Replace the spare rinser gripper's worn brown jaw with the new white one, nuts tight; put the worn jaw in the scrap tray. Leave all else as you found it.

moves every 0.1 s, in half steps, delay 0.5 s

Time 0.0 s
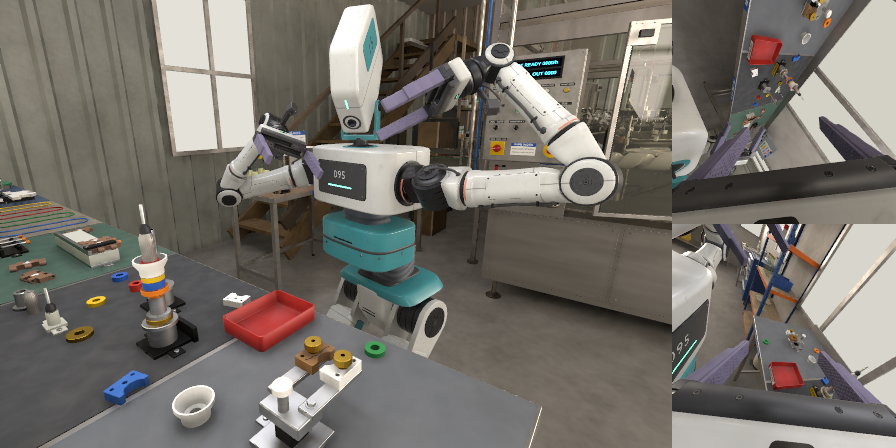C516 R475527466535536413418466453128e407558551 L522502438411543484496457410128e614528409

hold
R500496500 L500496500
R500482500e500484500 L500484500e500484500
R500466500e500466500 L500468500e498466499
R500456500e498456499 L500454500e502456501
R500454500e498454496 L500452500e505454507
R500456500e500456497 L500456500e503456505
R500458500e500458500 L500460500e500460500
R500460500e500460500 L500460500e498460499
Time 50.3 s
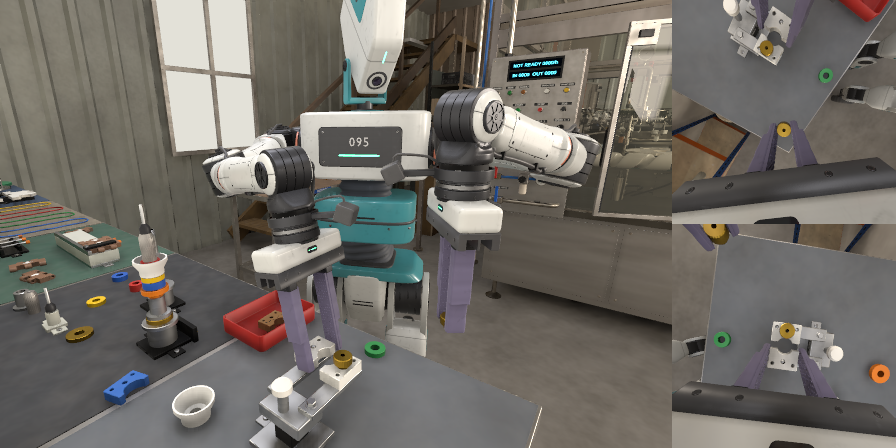C516 R493583359516598487437500422051e444526432 L537567357500600500498500600025e595517401

hold
R500492500
R500480500
R497464503
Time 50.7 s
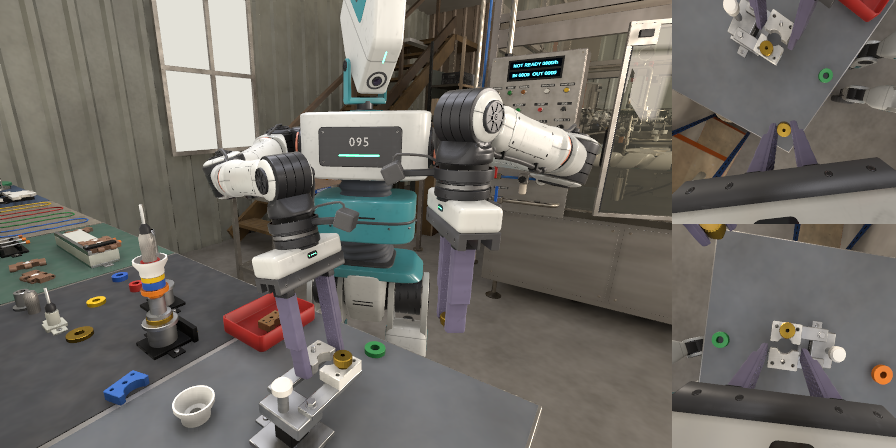C516 R493584359516598487437500422061e444526432 L537567357500600500498500600025e595517401

R496450507498500499500
R488434516498500496500
R479420527498502496500
R473416543500502494500
R468418557500500494500 L497500500
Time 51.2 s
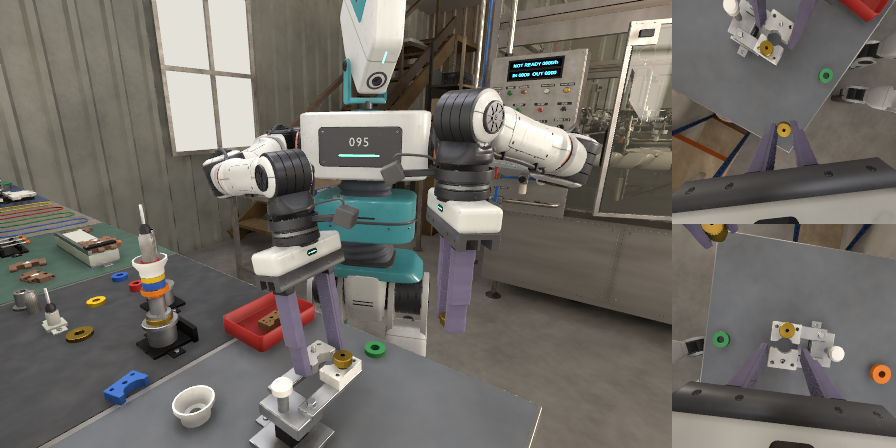C516 R493581359516598487437500422061e443524432 L537567357500600500498500600025e595517401

R461426572500500494500 L486500501500498500500
R459432583 L470500503500496500500
R459444592 L445500505500492500500
R460456598504498501500e434476545 L421500508497488500500
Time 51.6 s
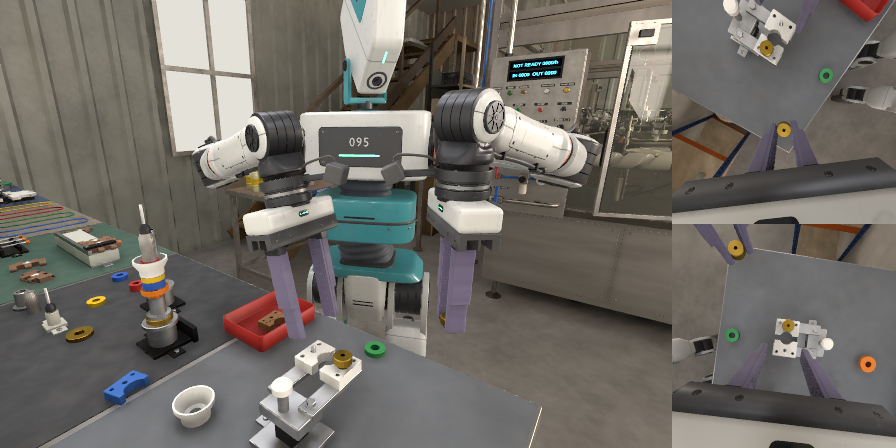C516 R490566364519597485437501423061e434519434 L537567357500600500498500600025e595517401

R457466603505498504500e431460554 L401500509497486500500
R457474606503498505500e437464557 L387500510500484500500
R464484596503498505500e448472553 L383502512500482500500
R468494579506500505500e458476548 L389510512499482502500
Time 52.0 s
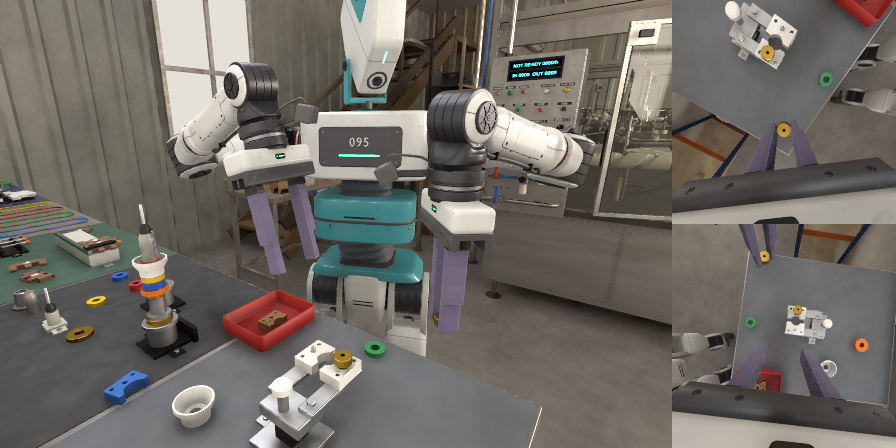C516 R481549380522596484437501423061e418516442 L533567357500600501495499600025e589517400

R478496555e472482534 L408516507499486502500
R488498535503500503500e484490521 L432526504499490502500
R495500517 L458536503499494502500
L479538500
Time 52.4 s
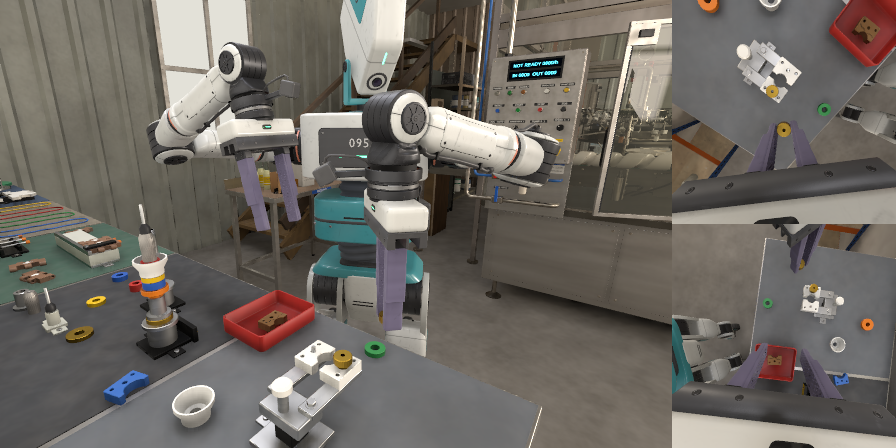C516 R472542403519597485437500422061e404508455 L510567360501600501484499599025e568515400

L493532499500498500500
L499524502
L500514503
L500506500
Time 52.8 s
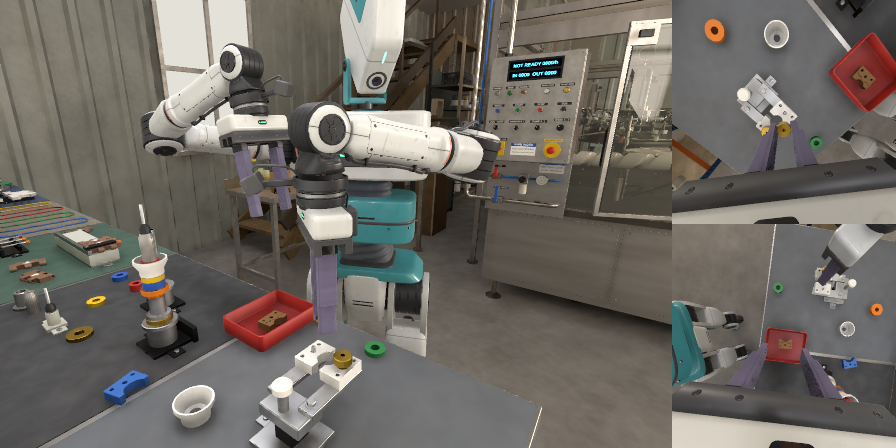C516 R468542414516598486437499422061e400506460 L492572362500600500474500597025e552516404

L500504500
hold
hold
L500504500500550500500
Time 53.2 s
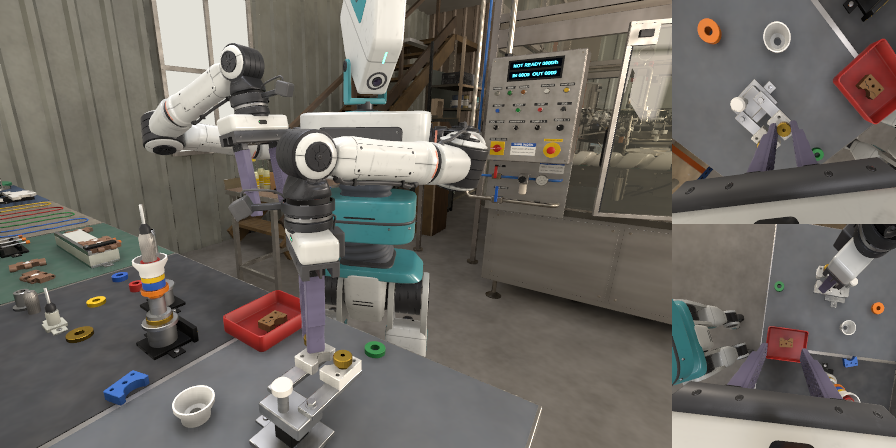C516 R468542414516598487437500422061e400506460 L490578362500600500473500596025e551518404

L500504500500600500500
L500504500500616500500
L500504500500616500500
L500504500500616500500
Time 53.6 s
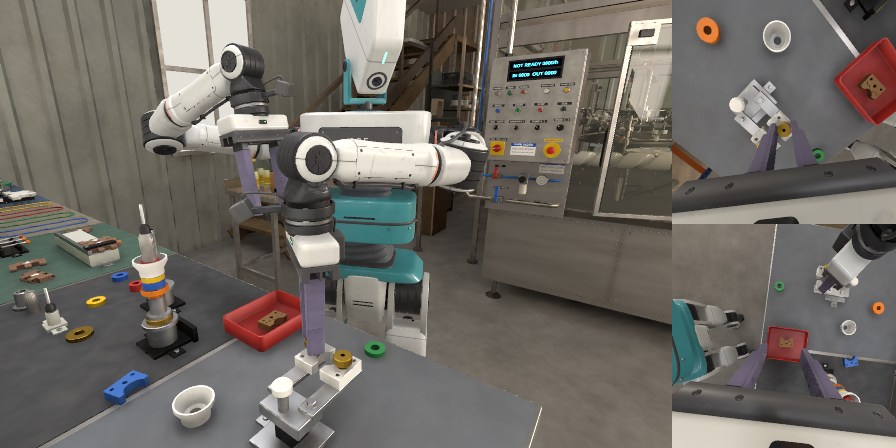C516 R468541414516598487437500422061e400506460 L490579361500600500473500596025e551519404

L500504500500618500500
L500504500500618500500
L500504500500618500500
L500504500500618500500
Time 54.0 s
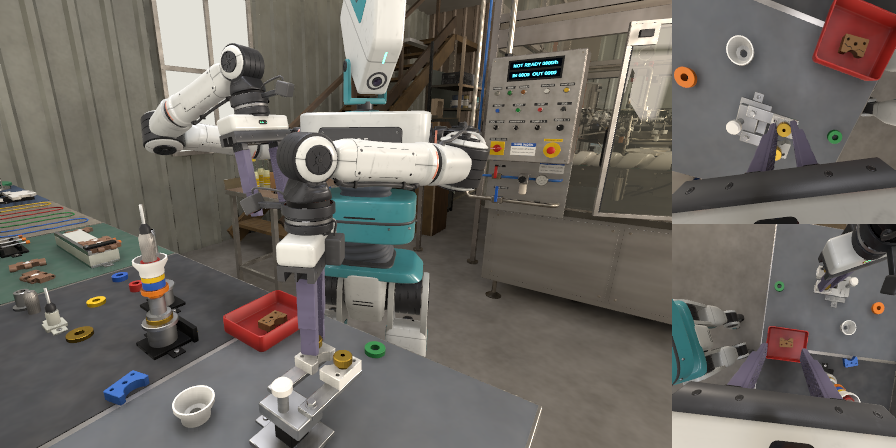C516 R468542414516598487437500422061e400506460 L490579361500600500541500591025e552518404

L500504500500618500500
L500504500500618500500
L500504500500618500500
L500504500500618500500
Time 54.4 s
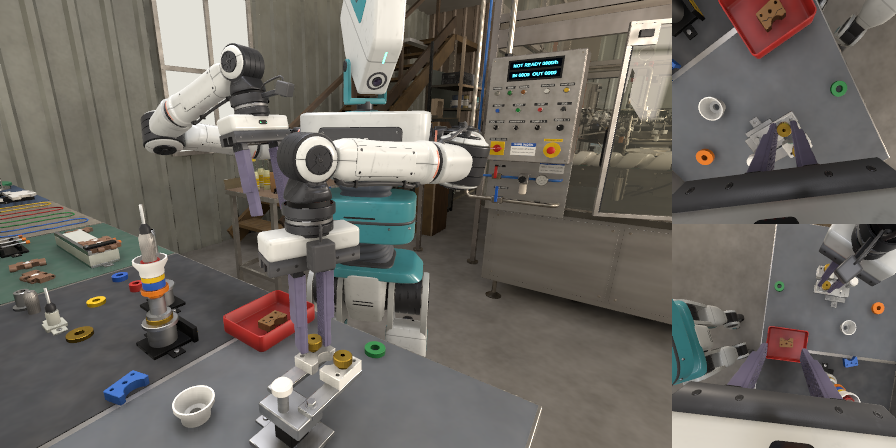C516 R468542414516598487437500422061e400506460 L490579361500600500596500526025e552517404

L500504500500616500500
L500506500500616500500
L500506500500618500500
L500506500500618500500
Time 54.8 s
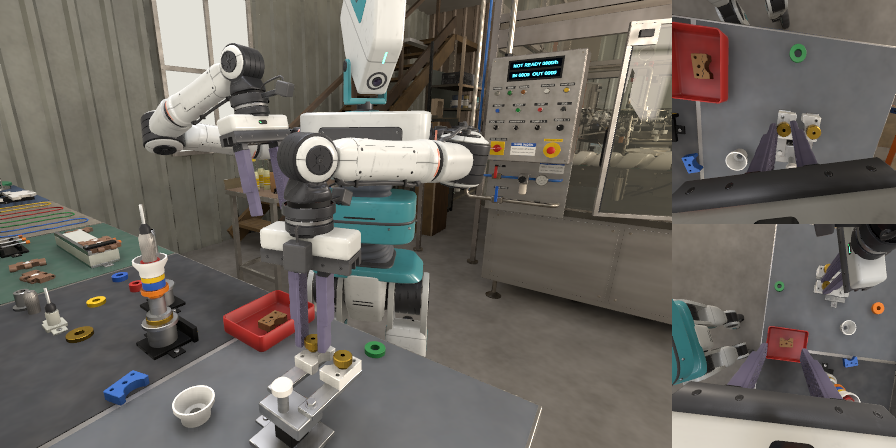C516 R468542414516598487437500422061e400506460 L490579361500600500581500442025e552517404

L500506500500618500500
L500506500500618500500
L500506500500618500500
L500506500500618500500
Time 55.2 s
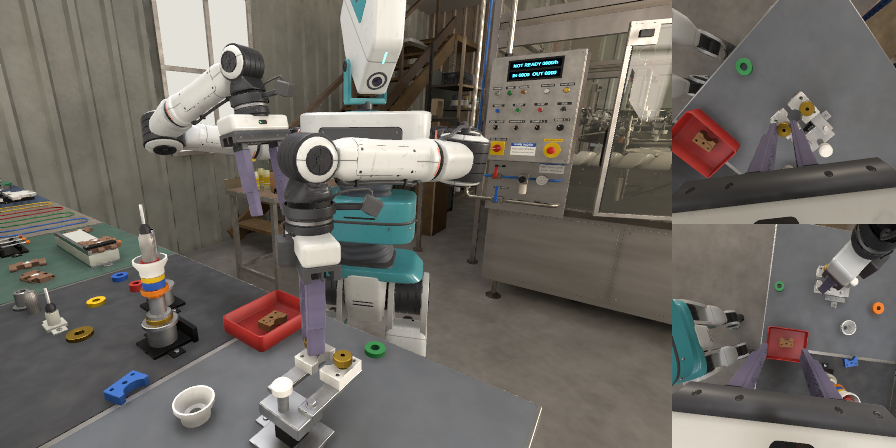C516 R468541414516598487437500422061e400506460 L490579361500600500507500400025e552516404

L500506500500618500500
L500506500500618500500
L500506500500618500510
L500506500500616500508
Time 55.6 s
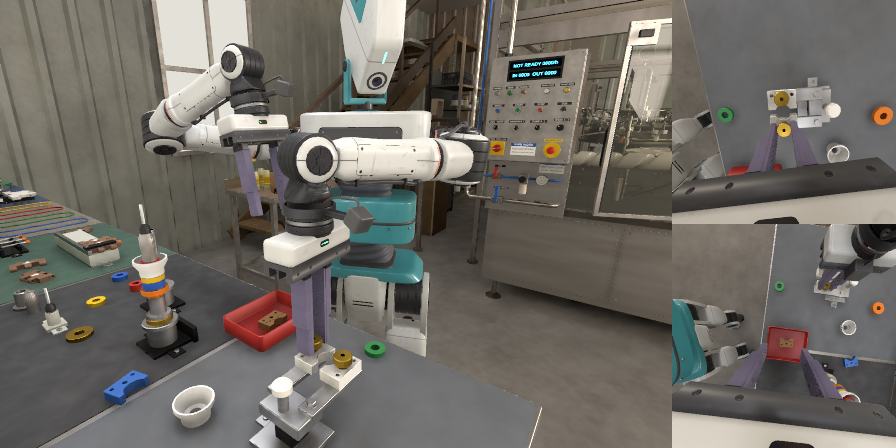C516 R468542414516598487437500422061e400506460 L490579361500600500427500432025e552516404

L500506500500608500500
L500504500500568500500
L500498500500516500500
L500498500500454500500
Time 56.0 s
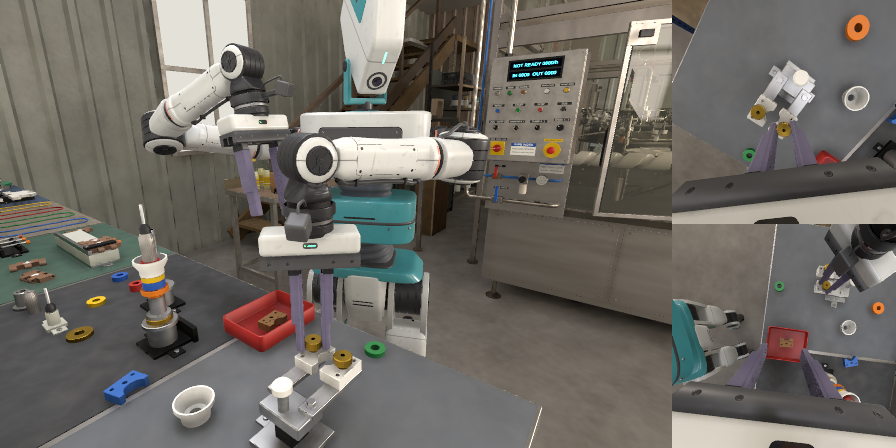C516 R468541414516598487437500422061e400506460 L490579361500600500401500514025e552516404

L500500500500406500500
L500500500500388500500
L501500498500384500500
L501500498500384500500
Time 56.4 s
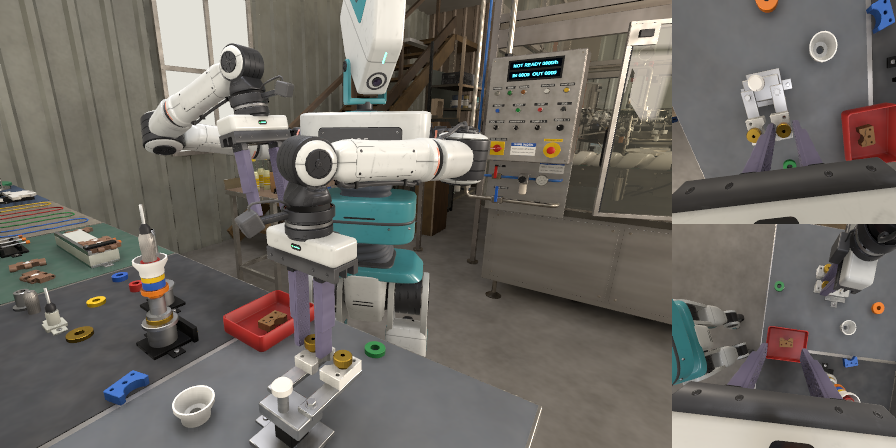C516 R468542414516598487437500422061e400506460 L490580362500600500428500569033e552516404

L500500500500384500500
L500500500500384500500
L500500500500384500500
L500500500500382500500
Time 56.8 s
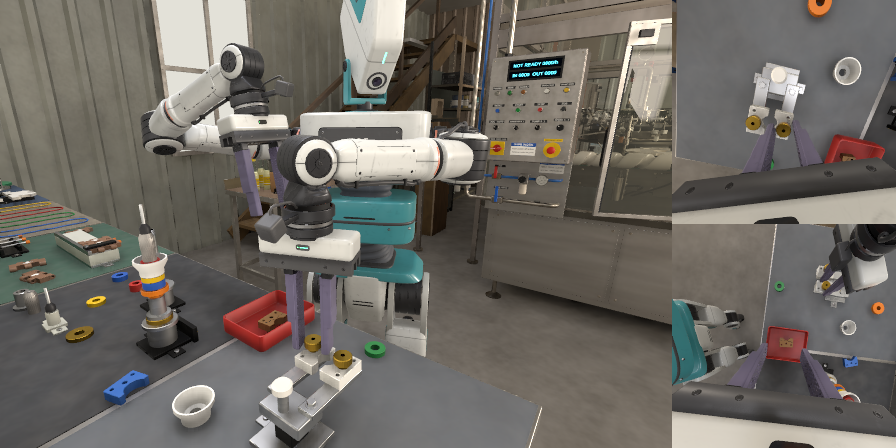C516 R468542414516598487437500422061e400506460 L490579362500600500400500508033e552516404

L499500502500382500500e501508498
L500500500500384500500
L500502500500384500500
L500500500500384500500
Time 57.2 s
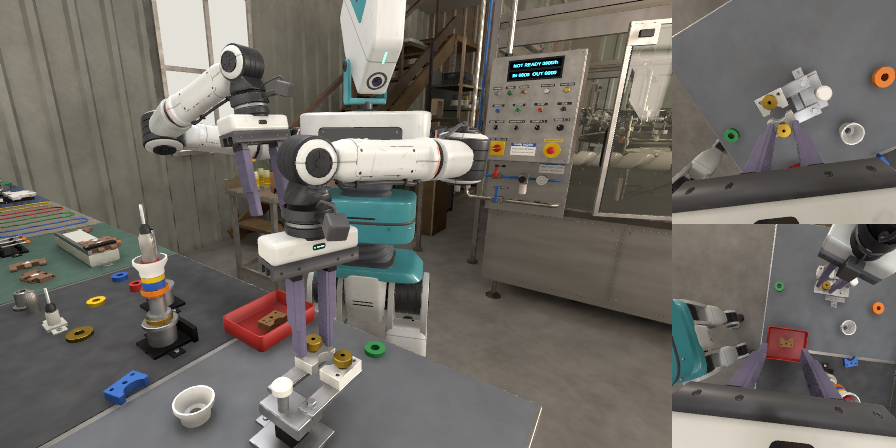C516 R468542414516598487437500422061e400506460 L490579361500600500431500428033e552516404

L499500502500384500500
L500500500500384500500
L500500500500384500500
L500500500500384500500
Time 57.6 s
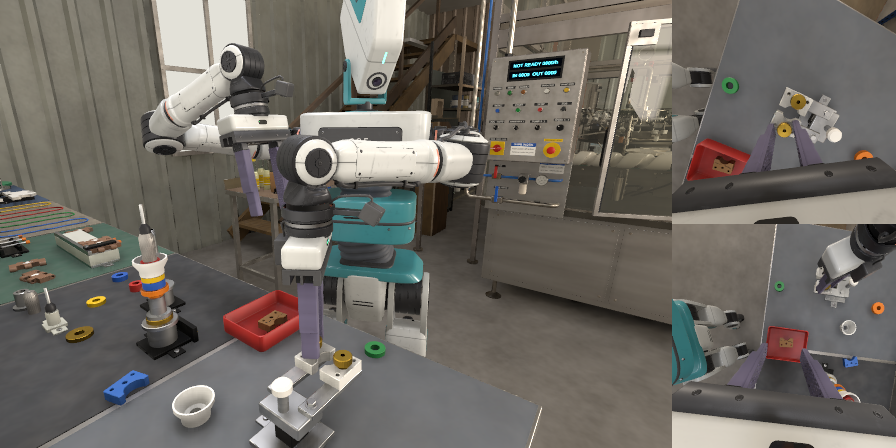C516 R468542414516598487437500422061e400506460 L490579361500600500513500401033e552517404

L500500500500384500500
L500500500498384499500
L500500500498384499500
L500500500500384500500
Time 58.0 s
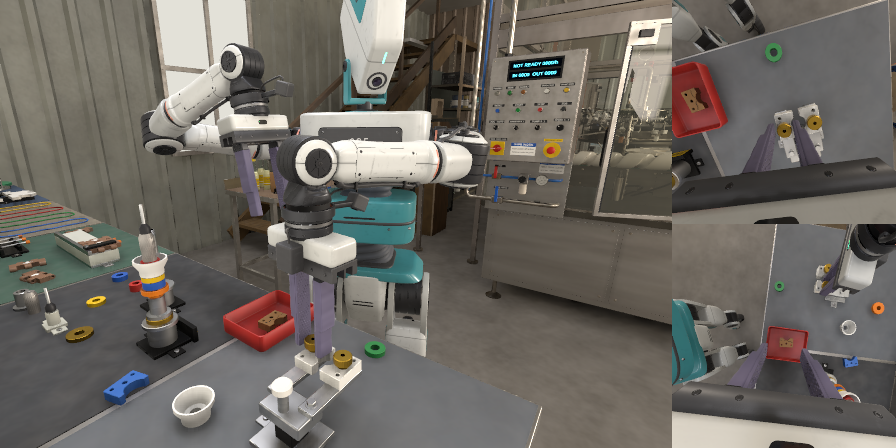C516 R468542414516598487437500422061e400506460 L490580362500600500579500438033e552517404

L501500498500384500468
L501500498500384500500
L499500502500392500500
L500500500500432500500e499508502
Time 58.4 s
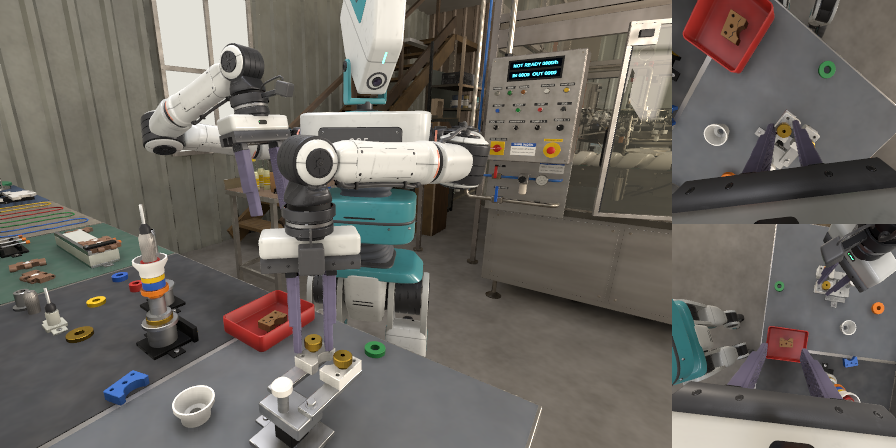C516 R468542414516598487437500422061e400506460 L490579362500600500598500522033e552517404

L500500500500484500500
L502502501500546500500
L502502501500594500500
L500502500500614500500
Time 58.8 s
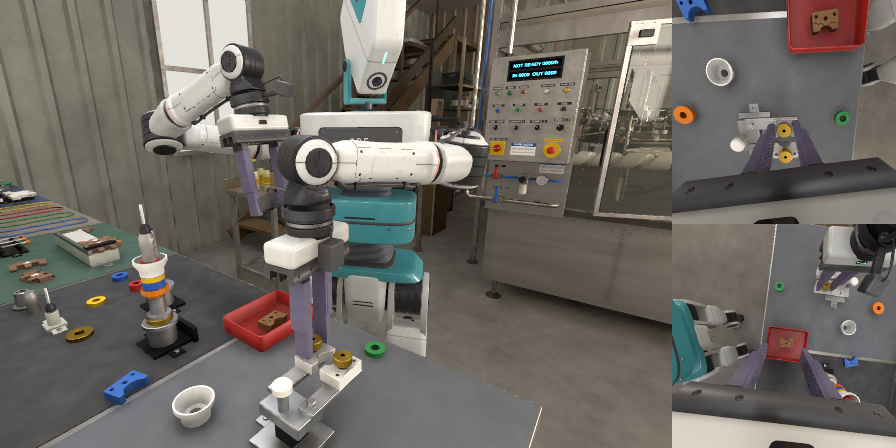C516 R468542414516598487437500422061e400506460 L490579361500600500535500594033e552518404

L500502500500616500500
L500502500500616500500
L500502500500616500500
L500502500500616500500
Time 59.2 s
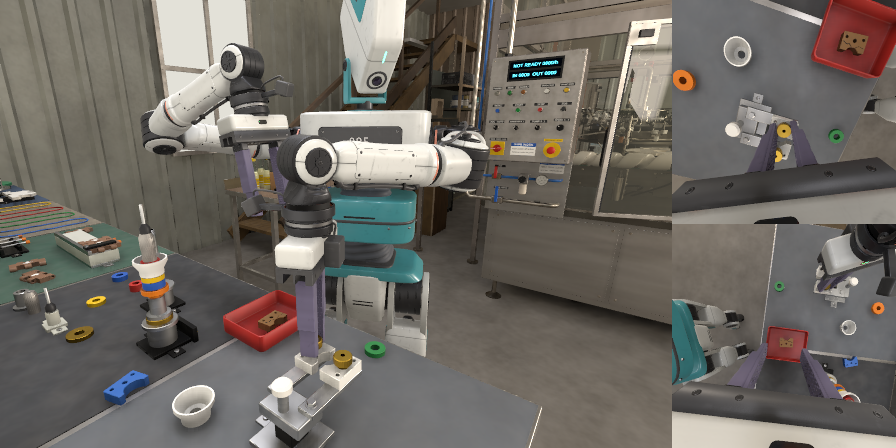C516 R468542414516598487437500422061e400506460 L490579361500600500541500591025e552518404

L500502500500616500500
L500502500500616500500
L500502500500618500500
L500502500500618500500
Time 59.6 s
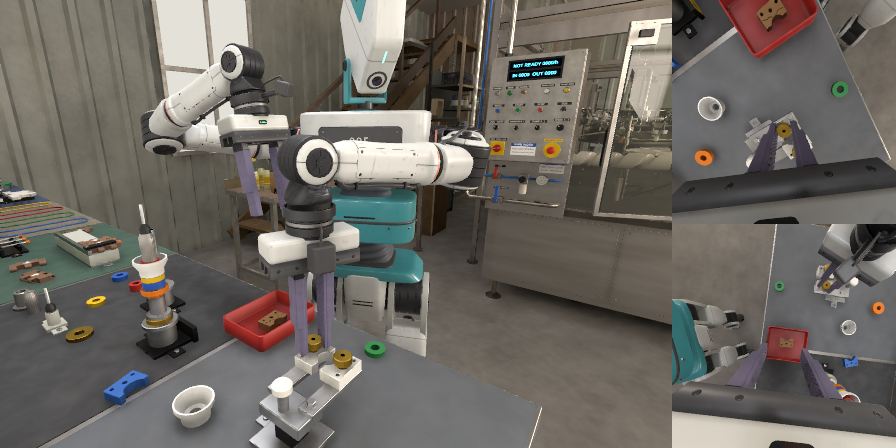C516 R468542414516598487437500422061e400506460 L490579362500600500596500526025e552518404

L500502500500616500500
L500502500500616500500
L500502500500616500500
L500502500500616500500
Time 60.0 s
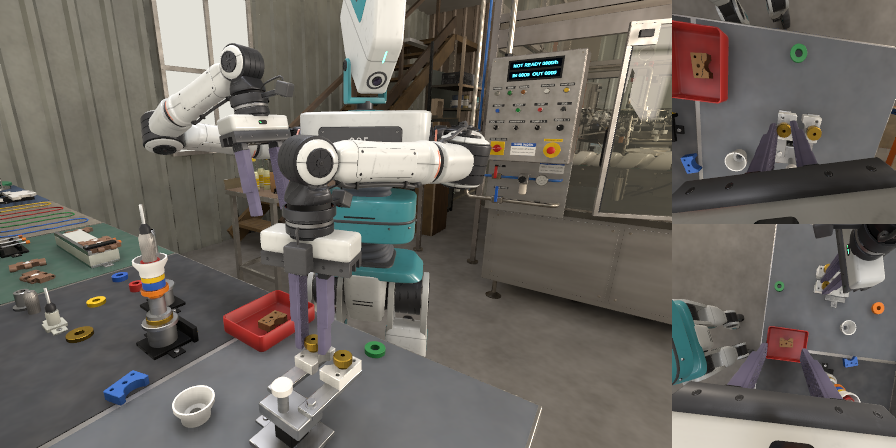C516 R468542414516598487437500422061e400506460 L490579362500600500582500442025e552517404

L499502502500616500500
L499502502500616500500
L499502502500618500500
L499502502500618500500
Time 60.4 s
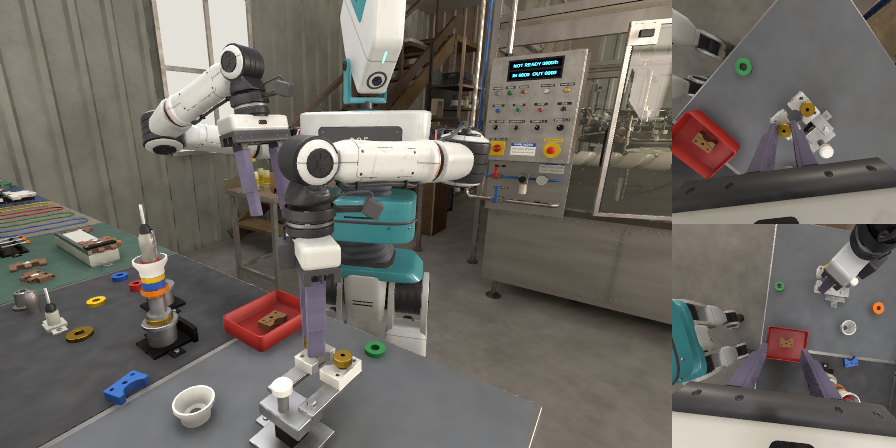C516 R468542414516598487437500422061e400506460 L490579361500600500506500400025e552517404

L499502502500616500500
L499502502500616500500
L499502502500616500510
L500502503500616500508
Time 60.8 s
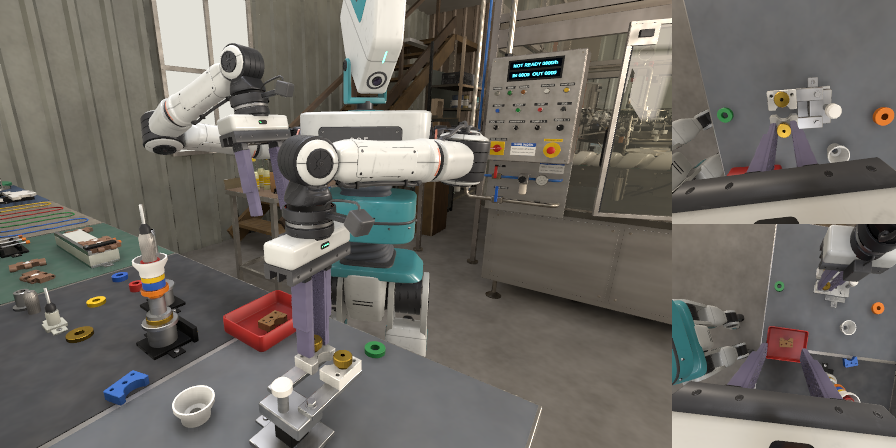C516 R468542414516598487437500422061e400506460 L490579361500600500427500432025e552516404

L500502503500608500500
L500502500500568500500
L501500498500524500500
hold
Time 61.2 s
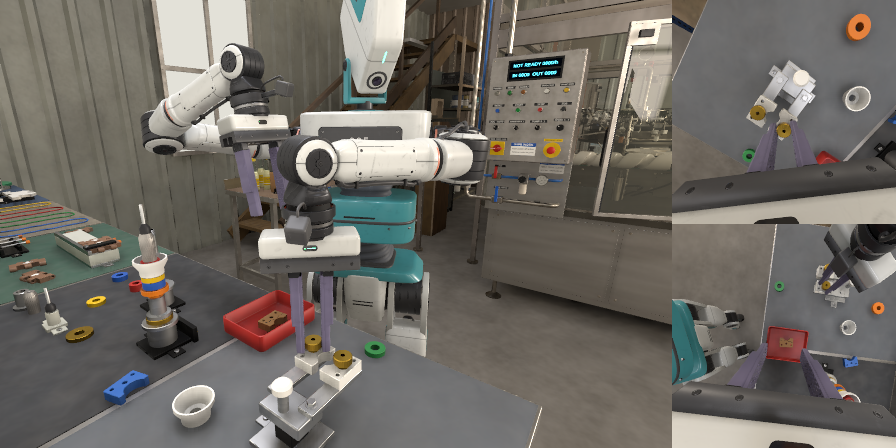C516 R468542414516598487437500422061e400506460 L490580361500600500401500514025e552516404

hold
hold
hold
L498500499500450500500
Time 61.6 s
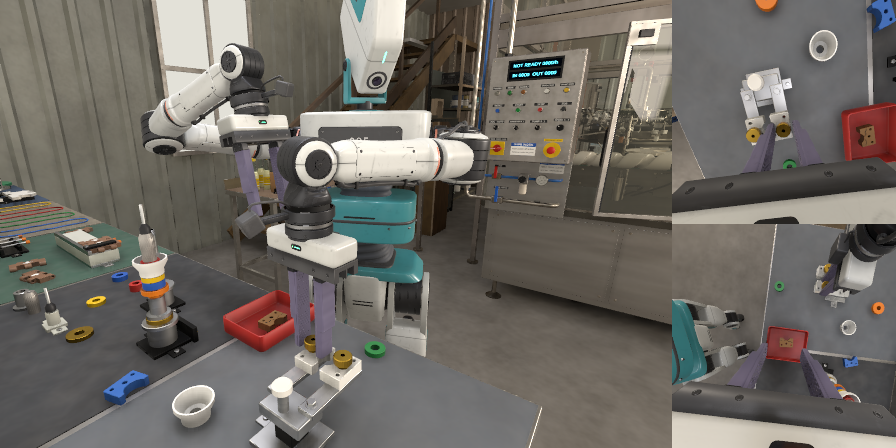C516 R468542414516598487437500422061e400506460 L490580362500600500427500569033e552516404

L498500499500402500500
L500500500500386500500
L500500500500384500500
L500500500500384500500
L500500500500384500500
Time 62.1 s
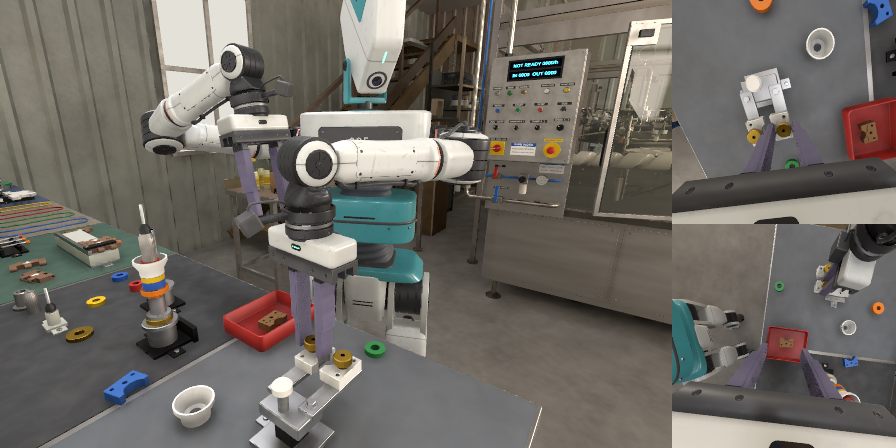C516 R468542414516598487437500422061e400506460 L490580362500600500419500558033e552516404

L500500500500384500500e501508498
L500500500500384500500
L500500500500384500500
L500498500500384500500
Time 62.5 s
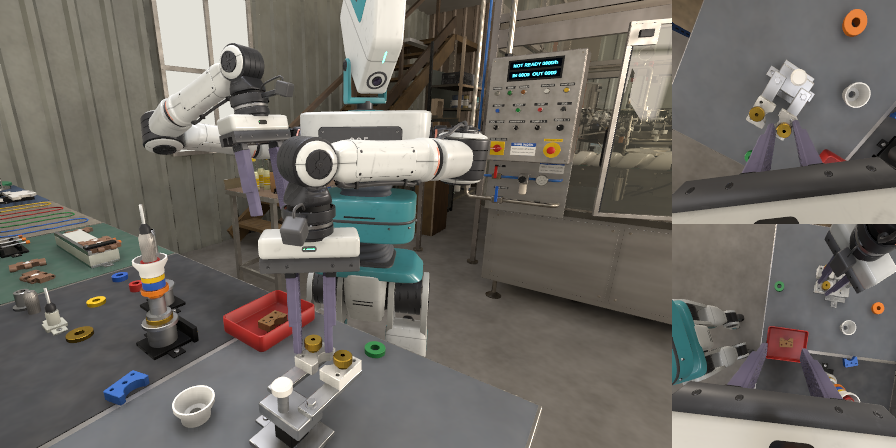C516 R468542414516598487437500422061e400506460 L490580361500600500403500475033e552516404

L500500500500384500500
L500500500500384500500
L500500500500384500500
L500500500500384500500
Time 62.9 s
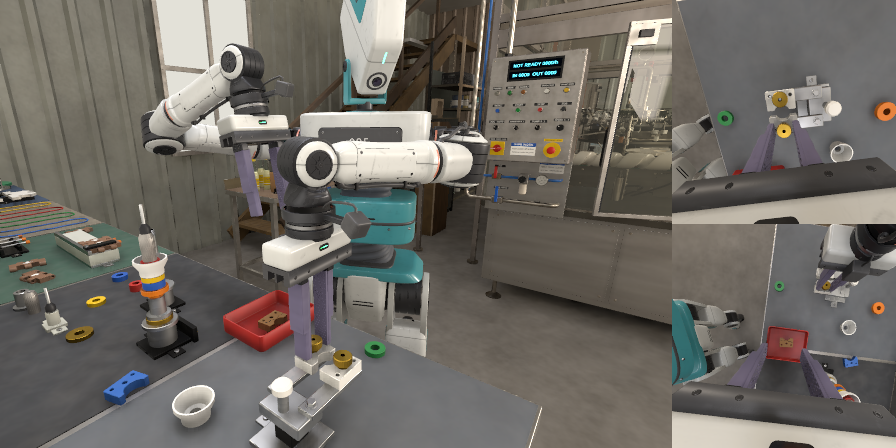C516 R468542414516598487437500422061e400506460 L490580361500600500449500414033e552517404

L500500500500384500500
L500500500500384500500
L500500500500384500500
L500500500500384500500
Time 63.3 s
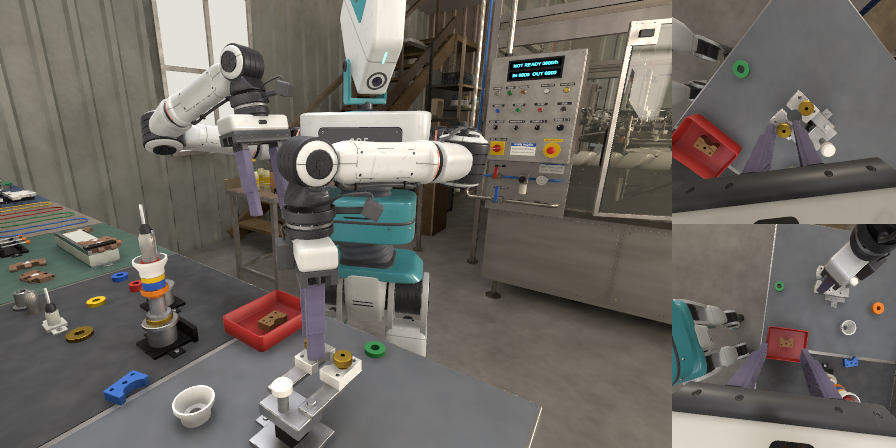C516 R468542414516598487437500422061e400506460 L490580361500600500544500410033e552517404

L500500500500384500500
L500500500500384500500
L500500500500384500500
L500500500501384498500
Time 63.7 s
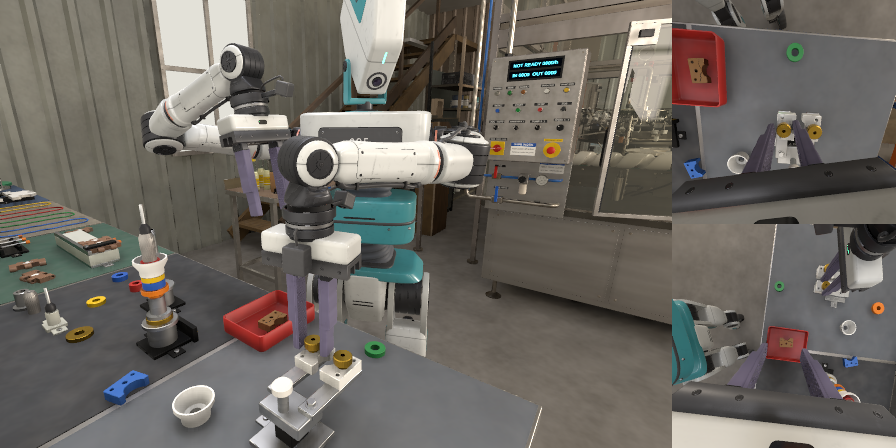C516 R468542414516598487437500422061e400506460 L490580361500600500594500467033e552517404

Re501500498 L500500500501384498500e495510503
L500500500500384500468
L500502500500384500500
L500500500500392500500
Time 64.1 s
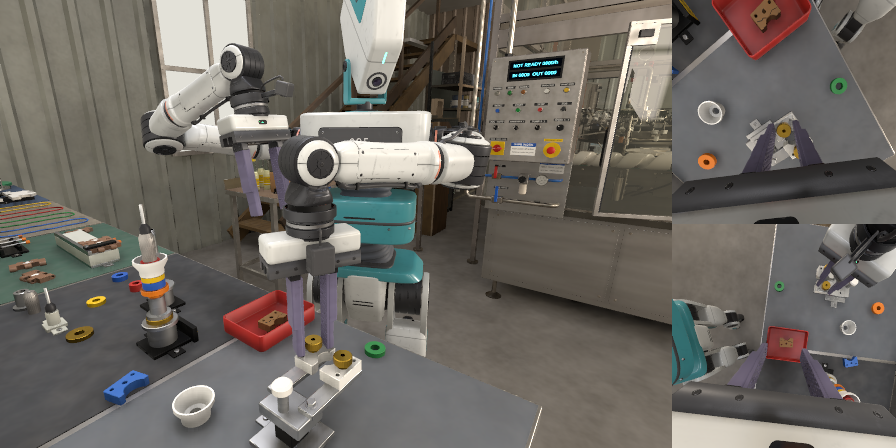C516 R468542414516598487437500422061e400506460 L490580361499600500579501561033e553518403

L500500500500432500500
L500500500500484500500
L500500500500546500500
L500500500500594500500
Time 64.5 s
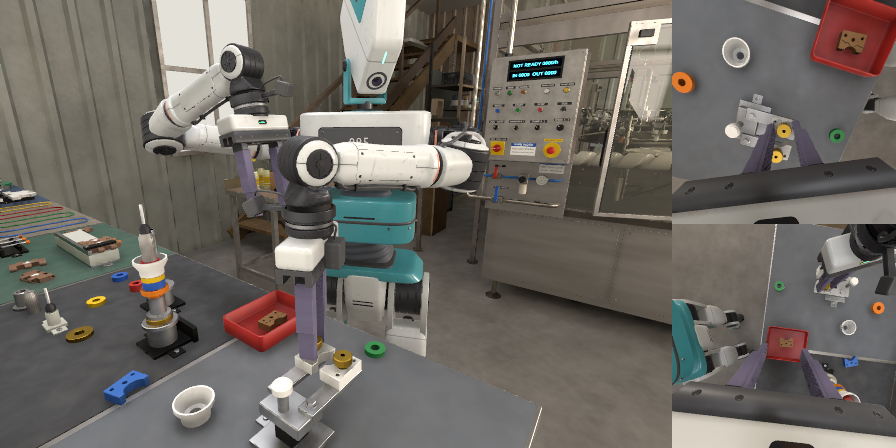C516 R468542414516598487437500422061e400506460 L490580361500600500503500600025e552519404

L500500500500612500500
L500500500500616500500
L500500500500616500500
L500500500500616500500
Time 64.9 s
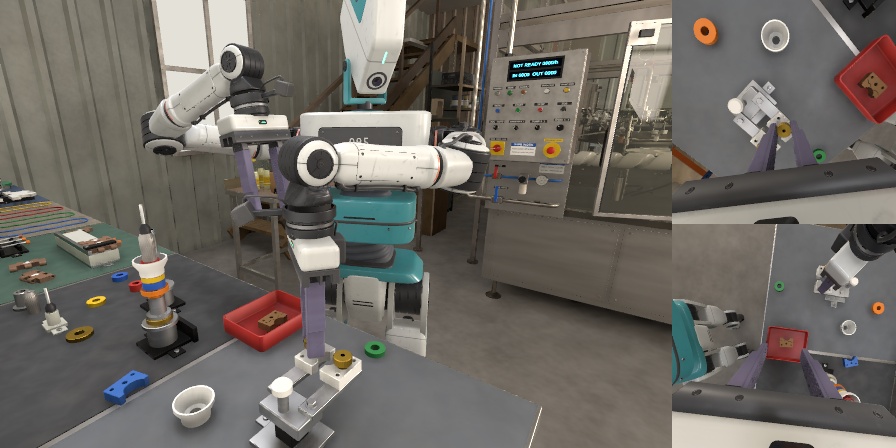C516 R468542414516598487437500422061e400506460 L490580361500600500488500599024e552519404

L500500500500616500500
L500500500500616500500
L500500500500618500500
L500500500500618500500
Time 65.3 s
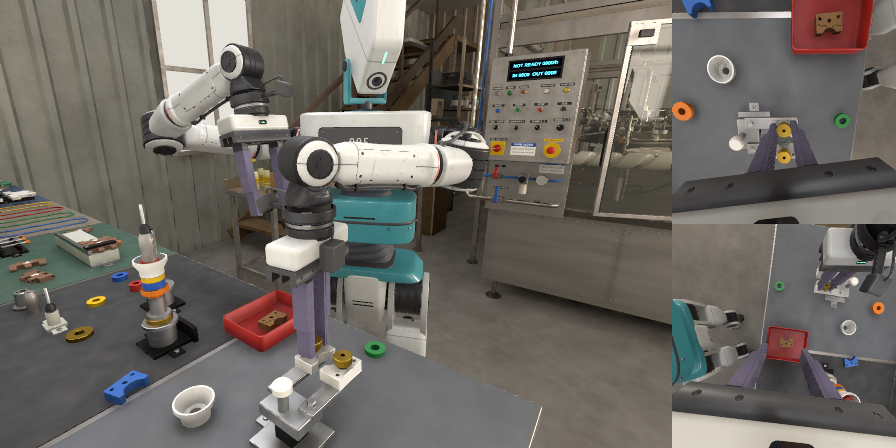C516 R468542414516598487437500422061e400506460 L490580361500600500568500573024e552518404

L500500500499616502500
L500500500499616502500
L500500500500616500500
L500500500500616500500
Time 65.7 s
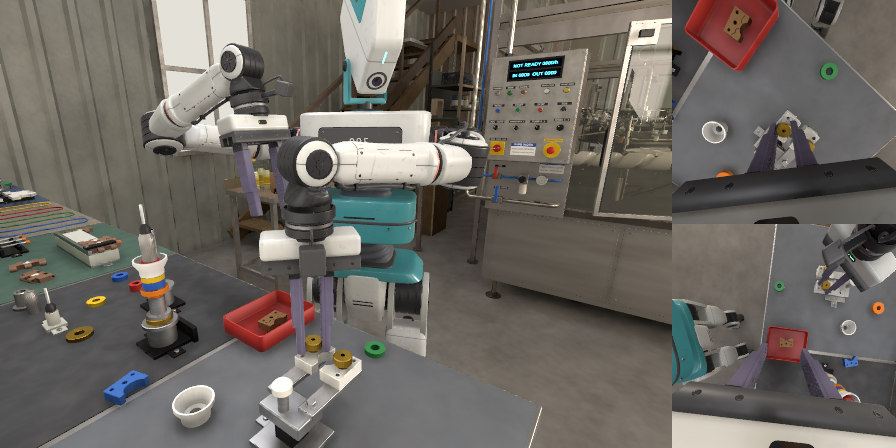C516 R468542414516598487437500422061e400506460 L490580361500600500600500493024e552518404

L500500500500616500500
L500500500500616500500
L500500500500616500500
L500500500500616500500
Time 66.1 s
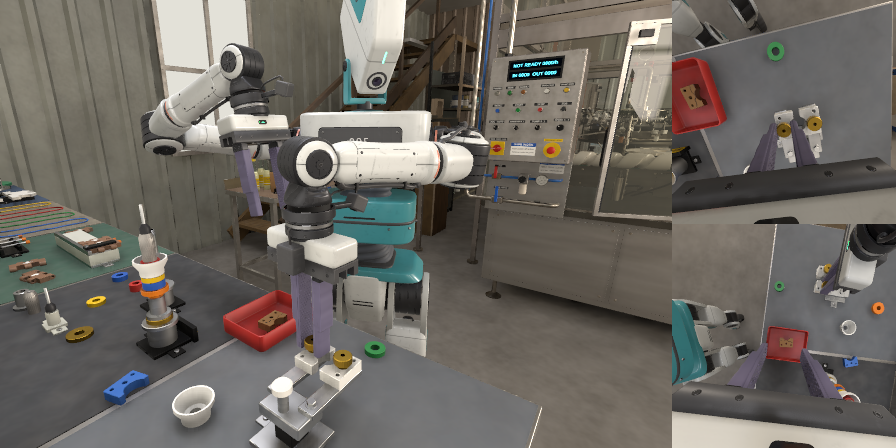C516 R468542414516598487437500422061e400506460 L490580361500600500557500418024e552517404

L500500500500616500500
L500500500500616500500
L500500500500616500500
L500500500500616500500
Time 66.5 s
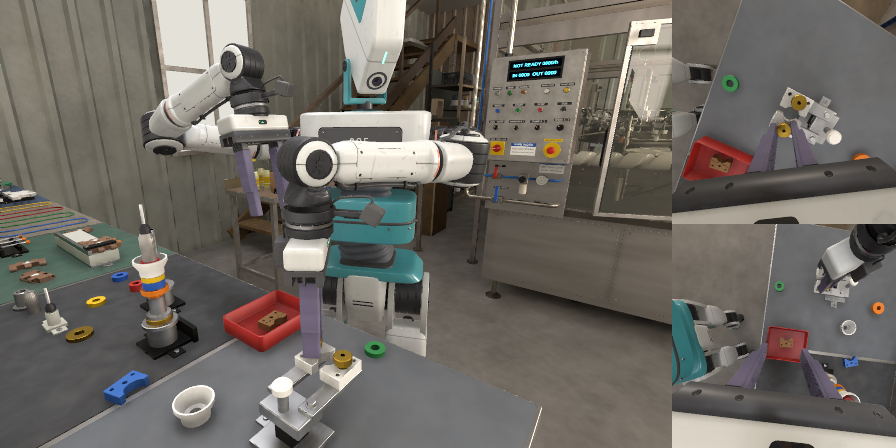C516 R468542414516598487437500422061e400506460 L490580361500600500473500404024e552517404

L500500500500616500500
L500500500500616500510
L500500500500616500508
L500500500500608500500
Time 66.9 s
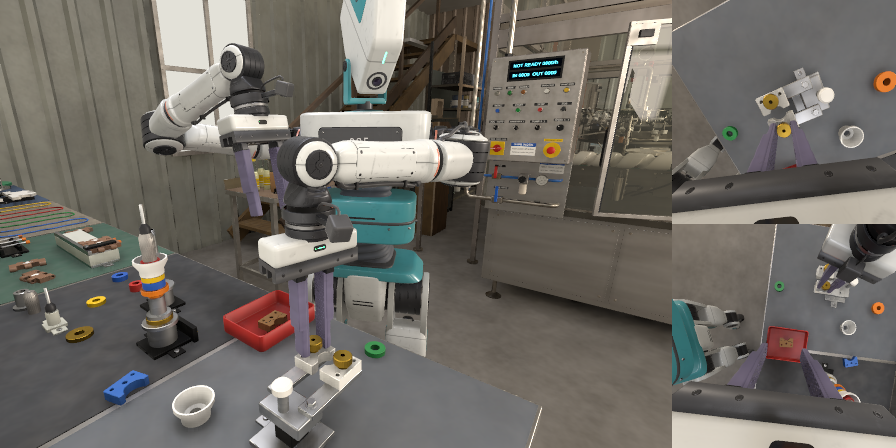C516 R468542414516598487437500422061e400506460 L490580362500600500408500460024e552516404

L500500500500568500500
L500500500500516500500
L500500500500454500500
L500500500500406500500
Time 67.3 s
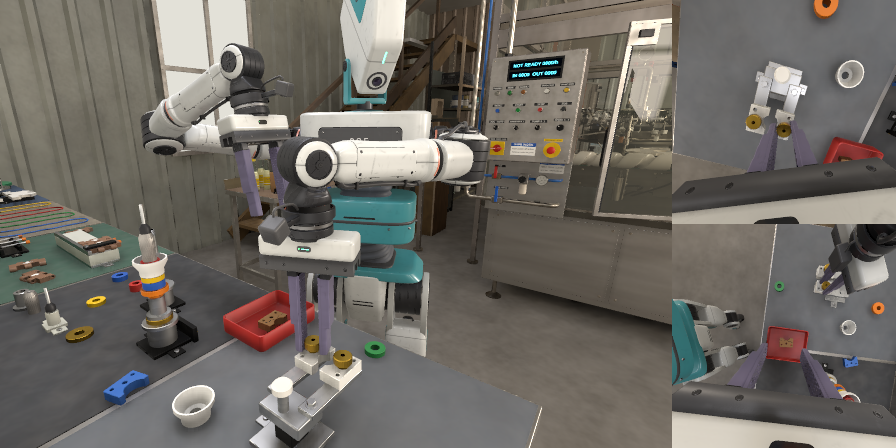C516 R468542414516598487437500422061e400506460 L490580362500600500411500545034e552516404

L500500500500386500500
L500500500500384500500
L500500500500384500500
L500500500500384500500
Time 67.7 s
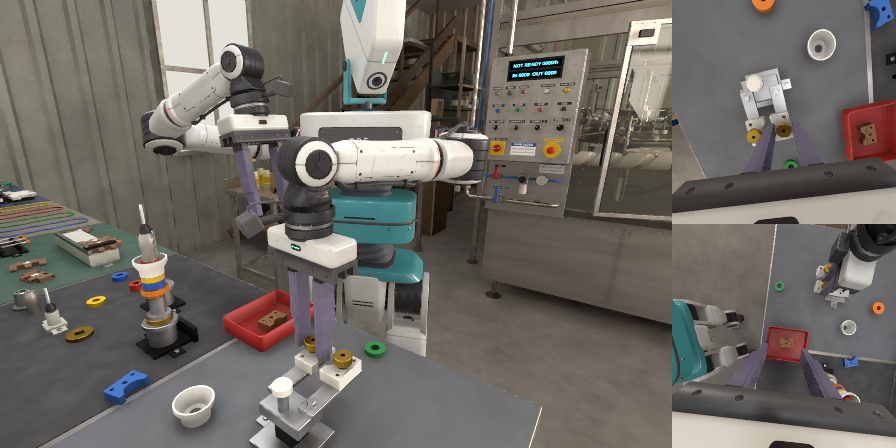C516 R468542414516598487437500422061e400506460 L490580362500600500418500558032e552516404

L500500500500384500500
L500500500500384500500
L500500500500384500500e501508498
L500500500500384500500
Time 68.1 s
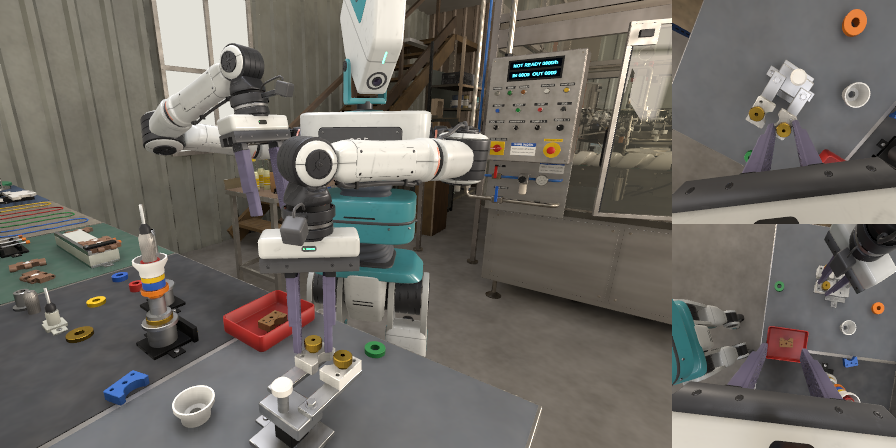C516 R468542414516598487437500422061e400506460 L490580362500600500403500475032e552516404

L500502500500384500500
L500500500500384500500
L500500500500384500500
L500500500500384500500
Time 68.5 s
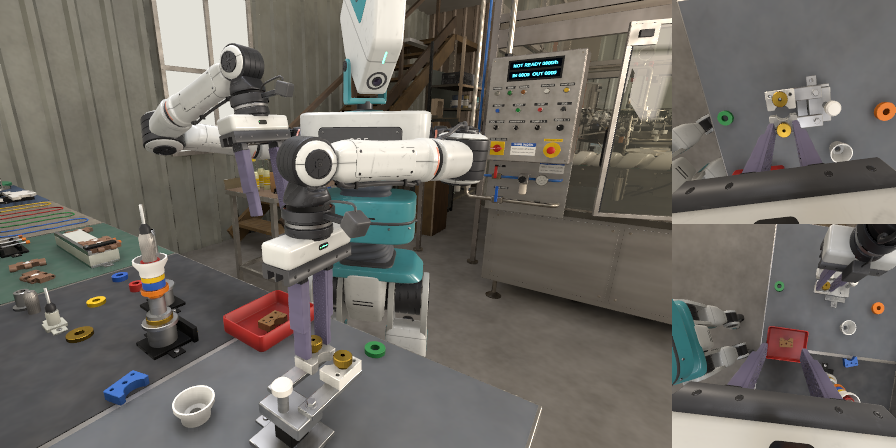C516 R468542414516598487437500422061e400506460 L490580361500600500458500409032e552517404

L500500500499384502500
L500500500500384500500
L500500500500382500500
L499500502500382500500
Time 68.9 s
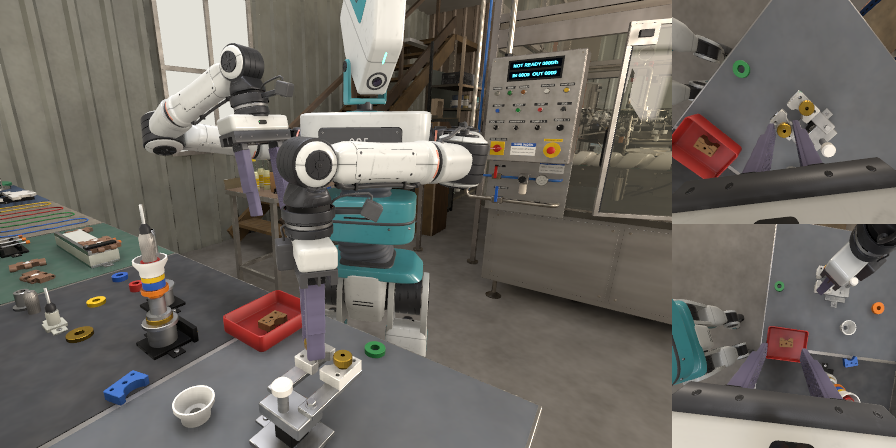C516 R468542414516598487437500422061e400506460 L490580361500600500544500410032e552517404

L500500500500384500500
L501500498500384500500
L500500500500384500500
L500500500500384500468
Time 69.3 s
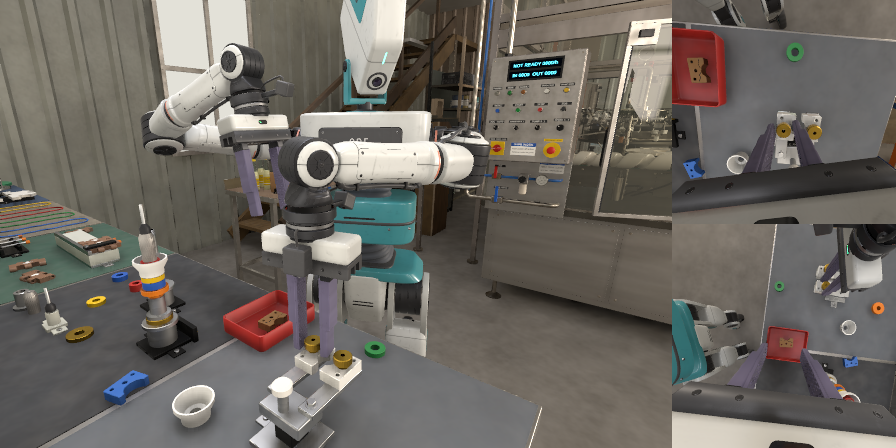C516 R468542414516598487437500422061e400506460 L490580362500600500598500478032e552517404

L500500500500384500500
L500500500500392500500
L500500500501434498500
L500500500501476498500
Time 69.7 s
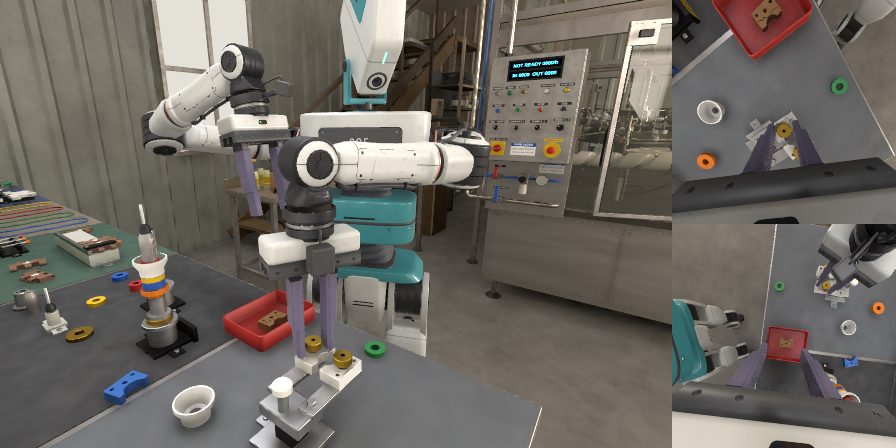C516 R468542414516598487437500422061e400506460 L490580362500600500579500562032e552518404

L500500500500496500500e499510502
Le500510500
hold
hold
